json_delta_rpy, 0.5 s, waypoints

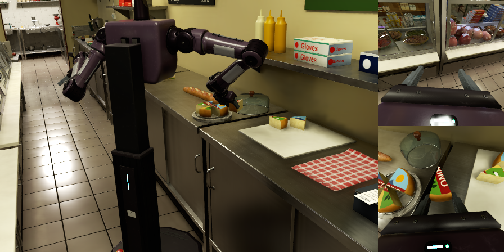R 388 -299 120, 69 -18 -70, -25 -97 0, 52. L 115 628 252, -43 70 -57, 85 52 0, 89. Base. Camera -1421 -1027 688, 83 46 -33, 47 -88 -5

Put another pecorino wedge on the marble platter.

{"right": {"position": {"x": 25.1, "y": 73.0, "z": -2.4}, "rotation": {"roll": 0.0, "pitch": -0.3, "yaw": 32.8}, "grip": 0.41}, "left": {"position": {"x": -0.2, "y": 0.1, "z": 0.1}}}
